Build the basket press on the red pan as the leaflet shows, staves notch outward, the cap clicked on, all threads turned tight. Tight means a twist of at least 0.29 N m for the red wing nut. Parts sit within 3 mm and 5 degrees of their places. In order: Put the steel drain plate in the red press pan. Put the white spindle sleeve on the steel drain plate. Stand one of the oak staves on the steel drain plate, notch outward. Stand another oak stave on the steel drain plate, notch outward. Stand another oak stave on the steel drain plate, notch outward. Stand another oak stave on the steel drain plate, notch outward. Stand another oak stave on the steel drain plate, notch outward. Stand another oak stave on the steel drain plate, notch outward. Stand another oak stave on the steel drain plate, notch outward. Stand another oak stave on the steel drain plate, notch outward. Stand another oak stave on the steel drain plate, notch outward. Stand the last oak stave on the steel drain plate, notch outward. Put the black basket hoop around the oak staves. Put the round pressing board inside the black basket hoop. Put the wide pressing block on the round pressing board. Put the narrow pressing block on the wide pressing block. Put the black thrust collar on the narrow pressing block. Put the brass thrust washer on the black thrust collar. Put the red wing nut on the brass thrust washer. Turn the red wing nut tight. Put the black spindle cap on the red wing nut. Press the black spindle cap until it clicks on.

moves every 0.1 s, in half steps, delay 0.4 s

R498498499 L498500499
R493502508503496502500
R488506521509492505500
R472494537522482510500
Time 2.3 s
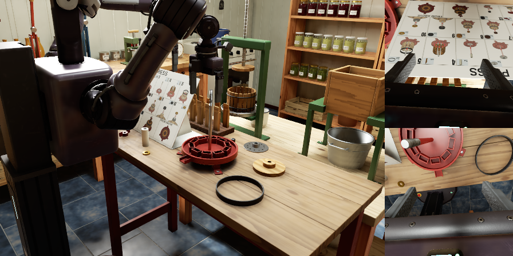C522 R511575496500600500563500422110e494507421 L474570578500600500437500577110e398502561

R444470553537466517500
R417452558551454520500e551568451 L497498498
R398444561562448520500e571600449
R403448555563454516500e560598456
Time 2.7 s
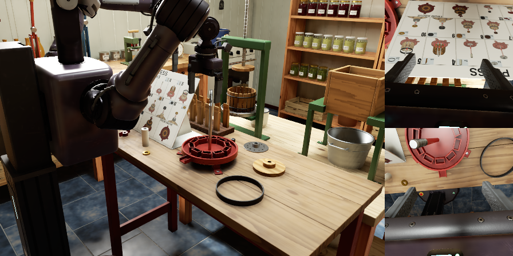C522 R510576499497600505567506426110e495508421 L474570578500600500437500577110e398502561

R419462548556464512500
R438478538542474508500
R458488524528484504500
R477494512515492502500
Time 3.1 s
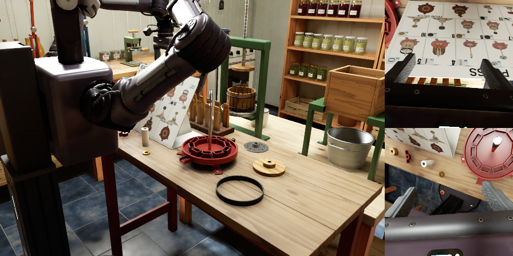C522 R491566512476589539584539462110e506522411 L474570578500600500437500577110e398502561

R491496504
hold
hold
hold
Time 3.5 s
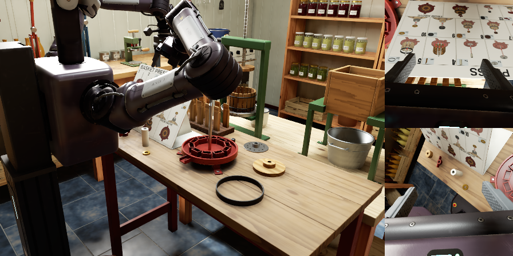C522 R480562519464575556586550489110e511534406 L474570578500600500437500577110e398502561

hold
R496498500
hold
R496500500
R496500500
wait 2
R497496501 L496496500
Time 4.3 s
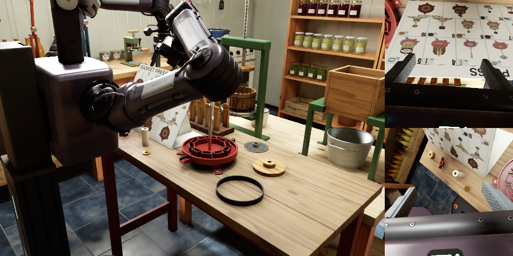C522 R480562519464574557586550490110e511535405 L474570578500600500437500577110e398502561

R497488501e499486502 L496488500e504490500
R497478498e500476500 L498478499e504480500
R497470498e502468501 L498468499e506470501
R498462499e501462503 L498462499e506464501
R497452501e500456504 L497454501e506458497
R496448500e500454504 L497448501e507456492
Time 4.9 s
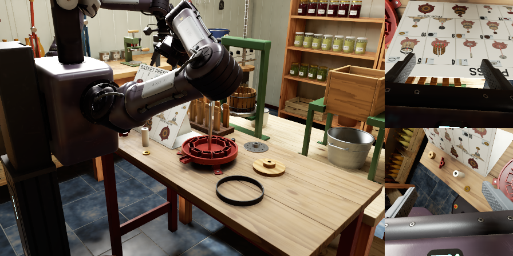C522 R480560520464574557586550490110e511534405 L474569578500600500437500577110e398501560

R496450500e500456504 L496450500e506458494
R498456499e501458503 L497456498e505462499
R498460499e501460503 L497460498e506462501
R497462501e501460503 L498462499e505462503
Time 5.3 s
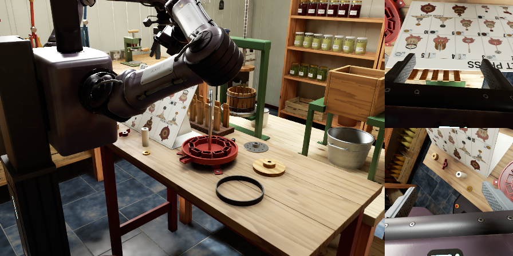C522 R480552519464574557586550490110e511526405 L474560578500600500437500577110e398493560

R497460501e501458503 L497462501e503462502
R497458501e501458503 L496458500e504460500
R496458500e501460503 L496458500e504460500
R496458500e501460503 L498460499e504462500
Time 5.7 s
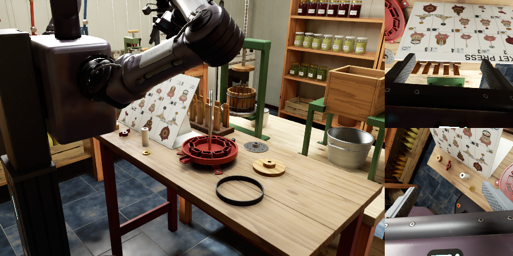C522 R480542519464574557586550490110e511516405 L474550578500600500437500577110e398484559

R497462498e501460503 L497462501e506462501
R498460499e501458503 L496460500e506460501
R497458501e501458503 L497458498e504460500
R496458500e502458504 L498458499e504462500
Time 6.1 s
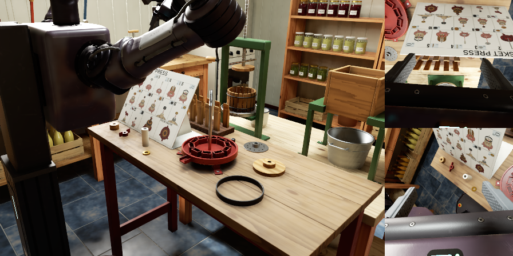C522 R480533519464574557586550490110e511507405 L474541578500600500437500577110e398475559

R496458500e501458503 L497458501e505460499
R497458501e501458503 L496458500e505460499
R498458499e501460503 L497458498e504462500
R497460498e501460503 L497460498e506462501
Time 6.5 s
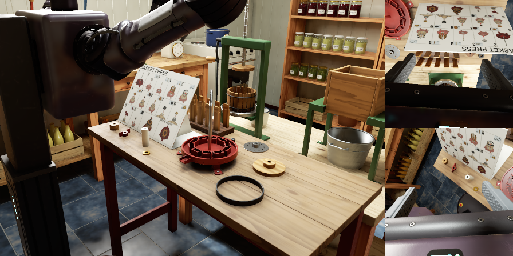C522 R480524519464574557586550490110e511498405 L474532578500600500437500577110e398466560

R496460500e501460503 L497462501e506462501
R497462501e502460504 L497462501e505462503
R497468501e503462502 L496468500e502464508
R496478500e502472501 L496478500e502474508
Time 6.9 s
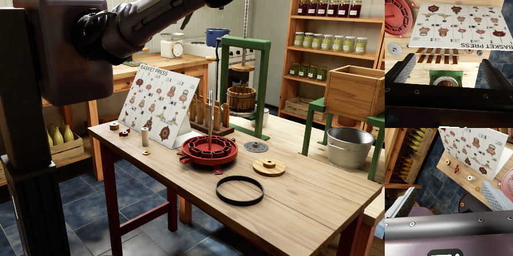C522 R480515519464574557586550490110e511489405 L474523578500600500437500577110e398456559

R496490500e502486501 Le505488503
hold
hold
hold
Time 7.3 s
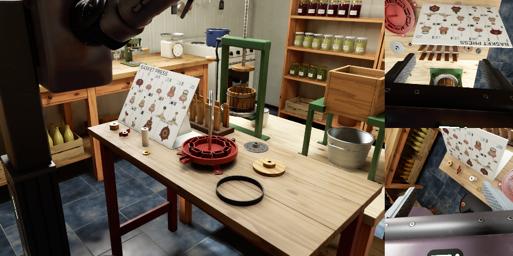C522 R480507519464574557586550490110e511480405 L474515578500600500437500577110e398448560

hold
B501499501
B505493504
L498498499 B513482509
B523470515
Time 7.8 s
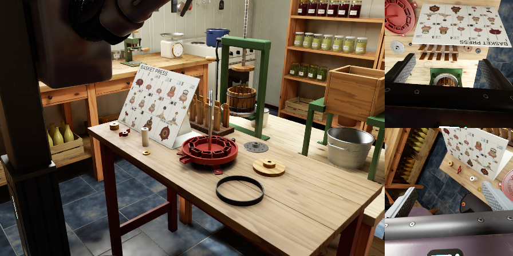C522 R480506519464574557586550490110e511479405 L474514578500600500437500577110e398446561

B530461520
B534456522
B535455523
B533457523
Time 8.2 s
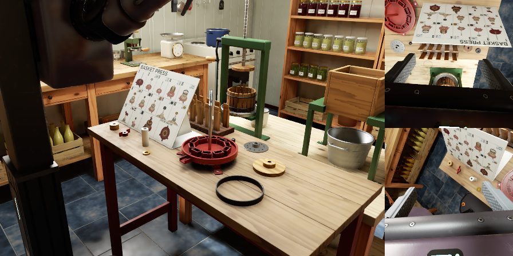C522 R481505520463574556586550491110e516479405 L474513579500600500436500576110e401446560

B528463520
B522471516
B514482510
B506493504
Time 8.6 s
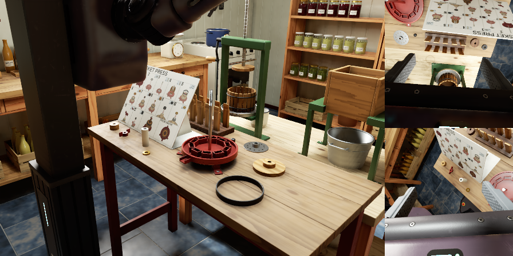C522 R505506520459574554586551496110e543479408 L494514577499600500431499572110e419446554

hold
hold
hold
hold
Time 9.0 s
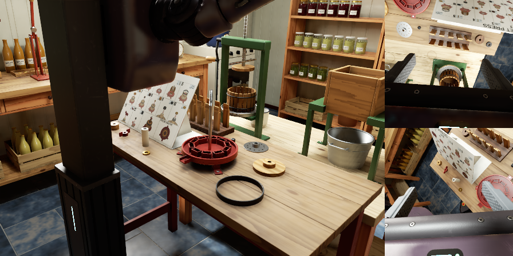C522 R518506521456574552586550501110e563478412 L504514578499600500427500568110e429446551

hold
hold
hold
hold
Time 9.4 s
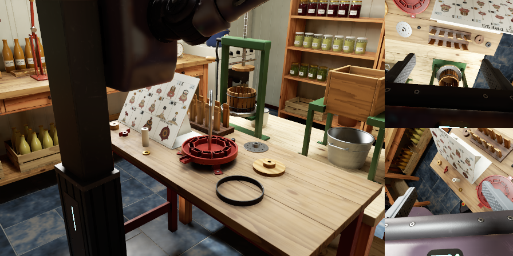C522 R515505521457574552587550501110e563479411 L502513578500600500427500568110e430446551

hold
R499510502500500500460 L490510494497508498460
R509528505500500500460 L485526489493518496460
R519554511502496497460 L474552485491534492460
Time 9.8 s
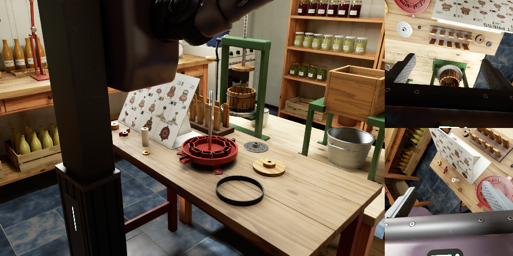C522 R518506521456574552586550501110e563479411 L504514578499600500427500568110e431446551

R528576516504492493500 L462574478487548486500
R533594519506490490500 L453594470483556481460e418568584
R536608518510490487460 L447604467484560479462e422588586
R539614520510488487462 L448610465487560479500e427598573
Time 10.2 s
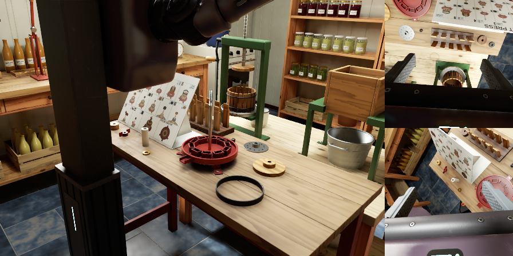C522 R518509521456574551586550501110e564480411 L502516577501600497432502573110e428447554

R543614518507488488500e513520521 L452610463488556477500e433604560
R546614517507488488500e514516527 L454610464489552475500e436606546
R545614519508488486500e516520532 L452608463492550474500e440604532
R543614518508488486500e517524538 L450608462495548474500e441602519
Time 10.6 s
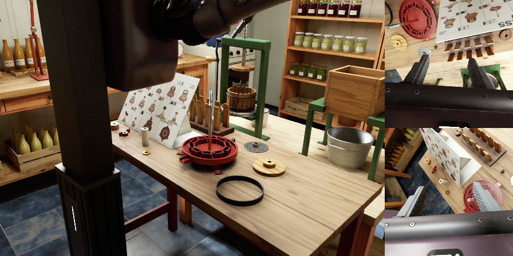C522 R526529525458574552589544510072e567486412 L493537571510598484468518593058e410461571

R543612518510488487500e519534539 L450606462495546474500e444596505
R543614518509488489500e518544541 L448606458495544474500e446586494
R543614518507490488500e516542548 L448604458497542473500e446576485
R543612518508488486500e514548547 L446602457498540471500e449564477
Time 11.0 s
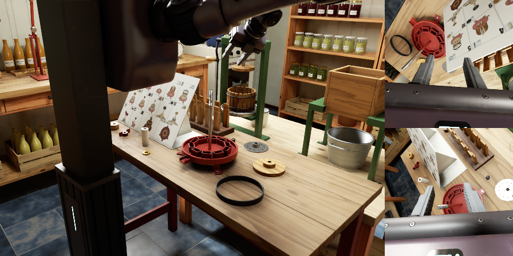C522 R536555530459575552591535521049e570491418 L483562563518594471513527595049e395484581

R543614518508488486500e510554550 L444600458499540469500e458550473
R543614518507488488500e509554556 L444596458499540469500e466538475
R545610519510488487500e504552558 L446586462500538468500e473526479
R543608518510488487500e499562553 L452572467501532470500e483518485
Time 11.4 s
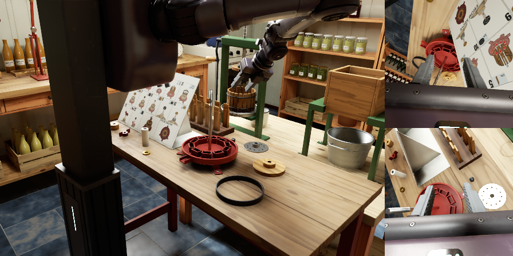C522 R546581534461576553591525532049e574499426 L472585555525588459549525584049e382504580

R539602516508488486500 L461556475502526476500e492512493
R533586515507488488500 L475536483502518485500e503508499
R526566511506490490500 L485522489500508493500e505506503
R518544506505492491500 L494510494e505504503
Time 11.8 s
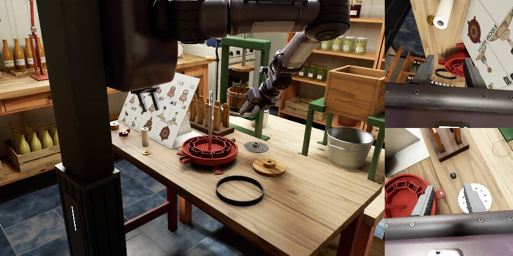C522 R555607539463576553590514542049e575511438 L460607546532580450576511565049e372513574

R508526502504494493500
R503508499503496495500
hold
hold
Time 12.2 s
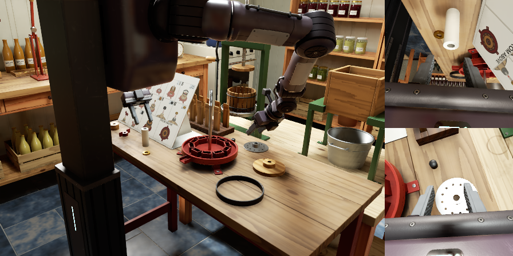C522 R563627542465577554586504551049e574522448 L454616542534576445584500554049e371515573

hold
hold
hold
R501498498 L500498496
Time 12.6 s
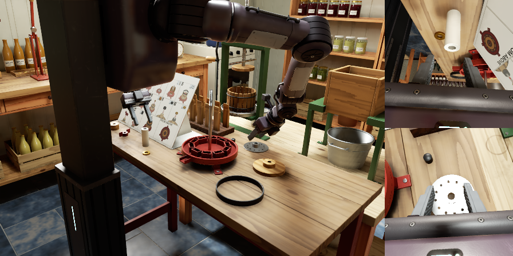C522 R564630542466577554584500554049e573524449 L453617542535576445584500554049e371515573

hold
hold
R499498497
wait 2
R502506497500502500500
R502516497
R501526498
R501532498
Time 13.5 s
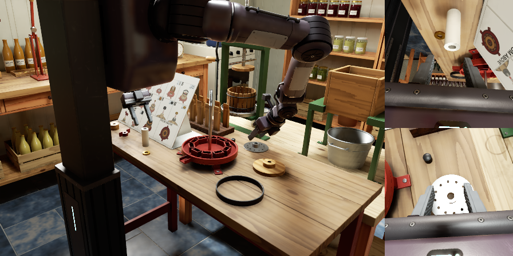C522 R564630542466577554584500554049e573524449 L454617542535576445584500554049e371515573

R499526497
R499516497500500500460
R499506497500500500460
R499502497500500500460
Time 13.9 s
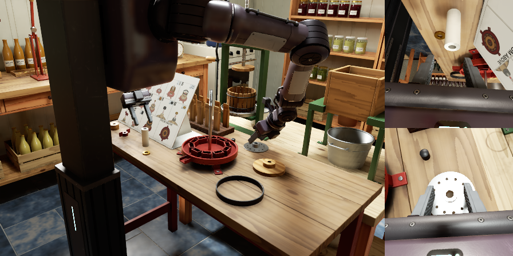C522 R565635542466577554585500553049e573526450 L454616542535576445584500554049e371515573

hold
hold
R499498497500500500465
hold
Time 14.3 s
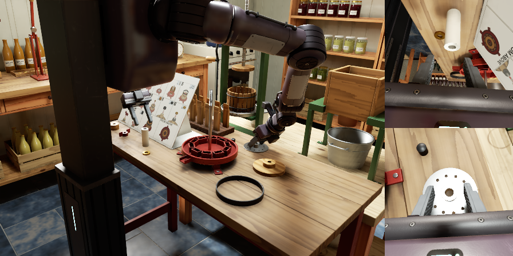C522 R565638542466577554585500553049e572529452 L454617542535576445584500554049e371515573

hold
hold
R499496497
R499492497
R498480499
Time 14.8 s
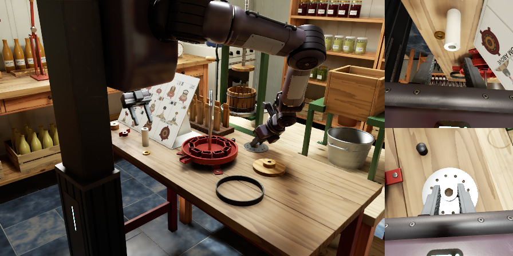C522 R565638542466577554585500553028e572529452 L454617542535576445584500554049e371515573

R498462499502498501500
R489432496502494501500
R480404491500490500500
R466384487500486500500
R454376483500484500500
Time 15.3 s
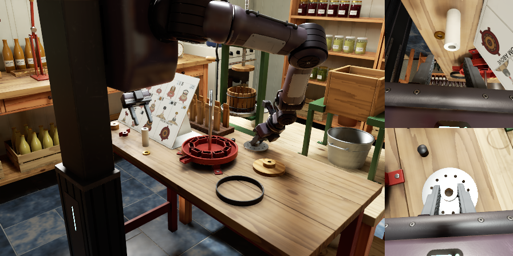C522 R565636542466577554585500553028e572528451 L454617542534576445584500554049e371515573

R445374479500482500500
R438378475502480501500
R433380472502478501500
R429384468500476500500
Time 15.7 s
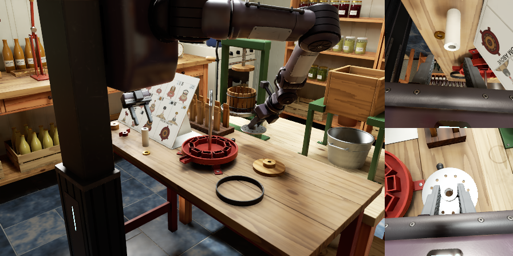C522 R559614540462577551580500560028e575517444 L454616542535576445584500554049e371515573

R422388464500472500500
R415396460499468502500
R405416452499460502500e492460498
R398440448500454500500e493464512
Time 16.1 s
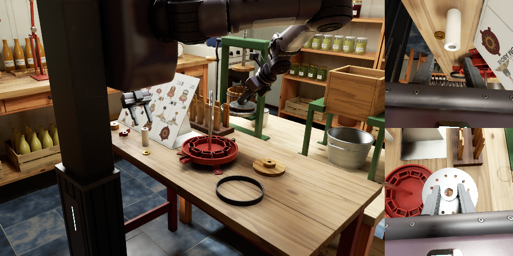C522 R546588535455577545570499571028e575504434 L454617542535576445584500554049e371515573

R404472454500458500500e498480524
R418494466499468502500e501490531
R443500478499482502500e501496522
R466496487e499498509
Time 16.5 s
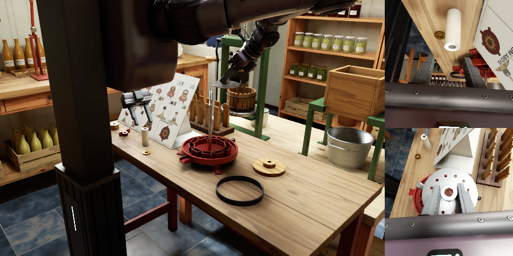C522 R526568526444577531549500587028e573496429 L454617542534576445584500554049e371515573

R484496491
R495496493502500501500
hold
R501498498
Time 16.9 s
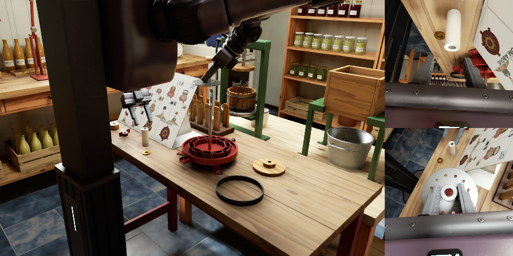C522 R511566520439577519531500595028e573492434 L454617542534576445584500554049e371515573

R503500499
R510500494
R519502490
R528508488500500500500
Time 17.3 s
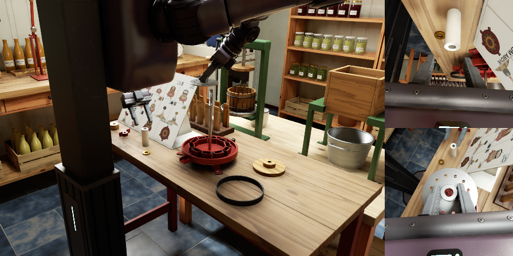C522 R510566519439577520531500595028e573493433 L454616542535576445584500554049e371515573

R530516488
R519518490 L499498497
R505516496
R498514499
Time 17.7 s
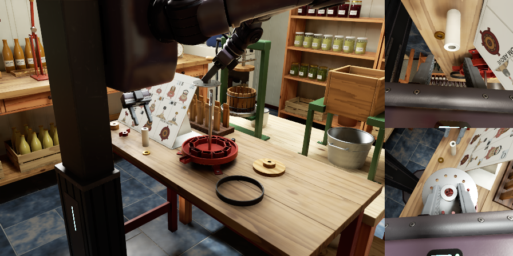C522 R513567519439577520531500595028e573493432 L454617542535576445584500554049e371515573

R499510497
R499504497
hold
hold
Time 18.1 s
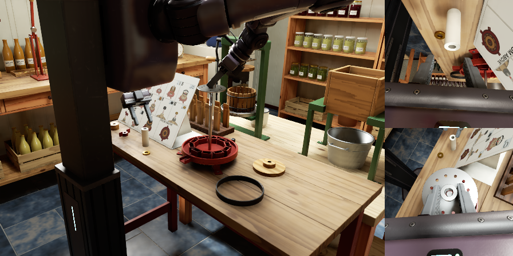C522 R516571518439577519531500595028e573495431 L454616542534576445584500554049e371515573

R499510497 L503512499
R499526497 L504526500502500501500
R499548497e502512520 L504542500
R501568498 L500552500
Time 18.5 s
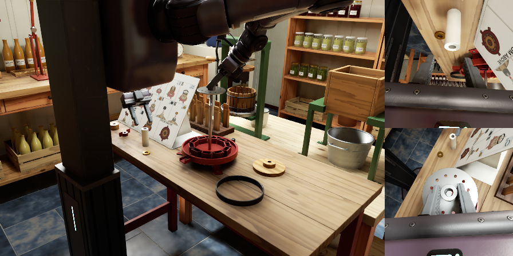C522 R516573518439577519531500595028e573495432 L454616542535576445584500554049e371515573

R501580498 L498544499
R499584497 L499526497e513518505
R499586497 L499512497
R499584497
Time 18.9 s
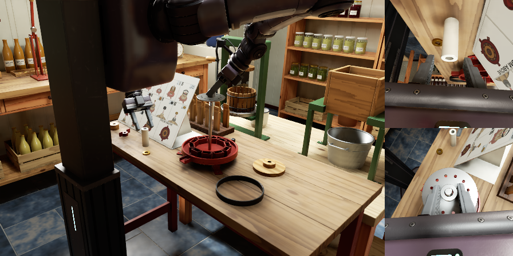C522 R516581518439577519530500595028e574497434 L455624542534577446584500554049e375517576

R499584497e499554525
R499584497e498554527
R501582498e495550525
R501576498e494544531
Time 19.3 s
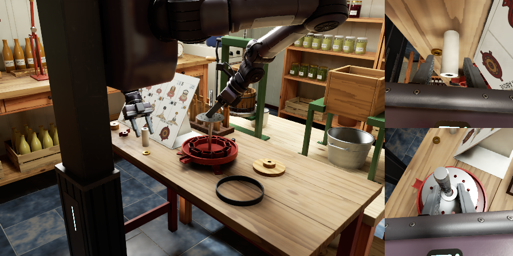C522 R516600518439577519530500595028e575505440 L454629542534577446584500554049e378520577

R499560497
R499542497
R500526496
R502514497
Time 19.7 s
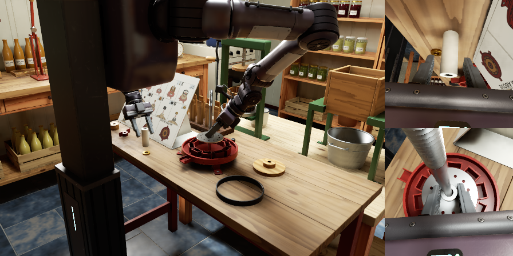C522 R516620518439577519530500595028e575516446 L454629542534577446584500554049e378520577

R501506498
hold
hold
hold
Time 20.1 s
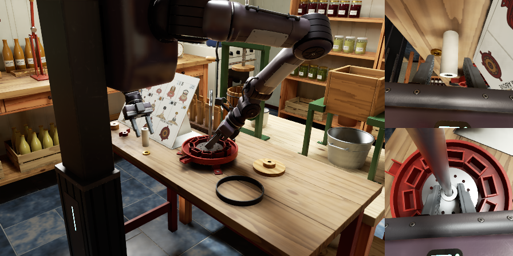C522 R516629518439577519530500595028e573522450 L454629542534577446584500554049e378520577

R499498497500500500512 L499498497500500500460
L499498497500500500460
L499498497501500498460
hold
L498500499500500500460
hold
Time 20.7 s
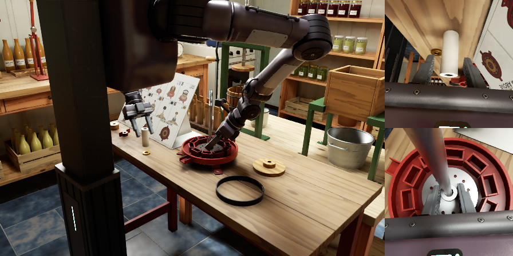C522 R516630518439577519530500595028e573523450 L454629542534577446584500554049e378520577

hold
L501500498
R502494497
R510484494e502500480 L501498498
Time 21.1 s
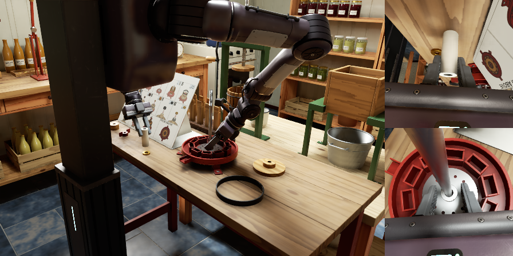C522 R516629518439577519530500595040e573523450 L454629542535577446584500554027e378520577

R531472483498502499500e506492462 L501488498
R553464464498506496500e509474445 L499474497
R573460446499508495500e508466426 L508450493500498500500
R588464428499508495500e503472411 L526422487500496500500
R594470418498510496500e494478404 L549406480500494500500
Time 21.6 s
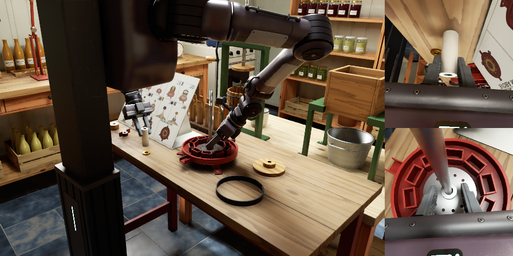C522 R518627517439577519531500595040e574523448 L454629542534577446584500554026e378520577

R598472416499510495500e490476411 L572398475500490500500
R597474417499510495500e482484416 L585398473500490500500
R592474422499510495500e480492423 L592402473498490499500
R582478430496510495500 L595406472498488499500
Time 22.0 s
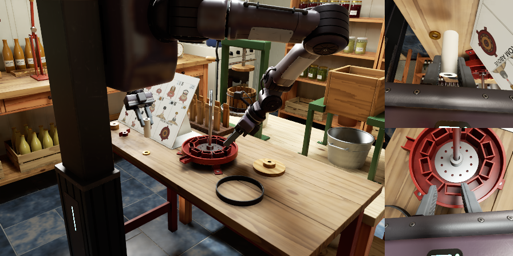C522 R535619504444580522537501593040e575517431 L458616541536577447583500556026e373517575

R568482442498506496500 L595406472498486499500
R549486459499504497500 L593406471500486500500
R528490475 L592406470500484500500e590468536
R515494486498502499500 L588406463498482499500
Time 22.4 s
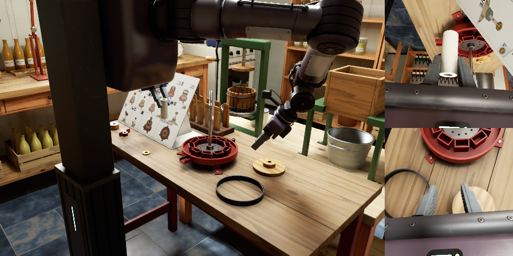C522 R556613486449582526544500590040e571513411 L478594535540577450578500562026e378515578

L583410456498482499500
R498498499 L575424451498482499500
L565446452498484499500
L549468459499490497500e574474499
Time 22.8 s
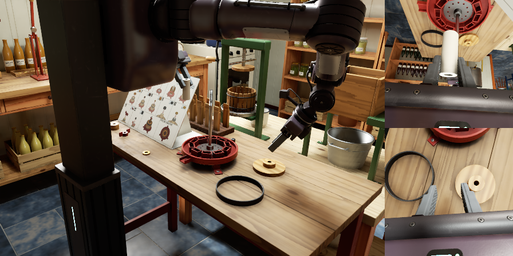C522 R566611478451583526547500588040e568512404 L499573529545577455571500571026e395510586

L531484474e551486495
L514494487e527496497
L502498497e510500499
Le503502499
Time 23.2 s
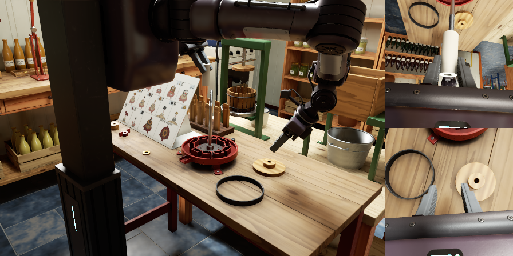C522 R567611478451583526548500588040e567512404 L515558518550577460562500579026e417503589

hold
hold
hold
hold
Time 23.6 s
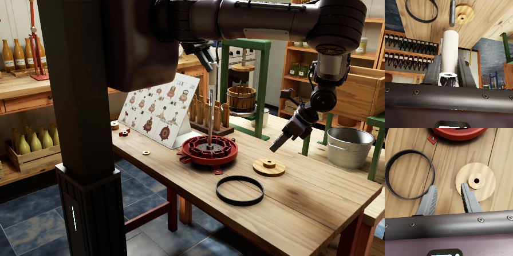C522 R566611478451583526548500588040e567512404 L519557516551576461561500579026e424501589

L495500501
R495498501
hold
hold
hold
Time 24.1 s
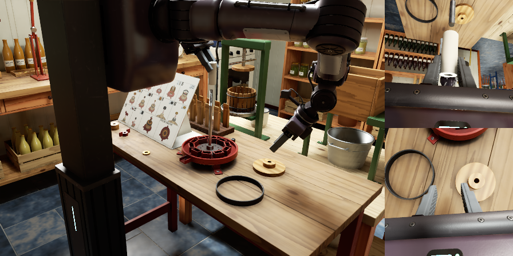C522 R566611478451583526548500588040e567512404 L519557516551576461561500579026e424501589

L496508502501500503500
L496518502
L495520501
L496518500
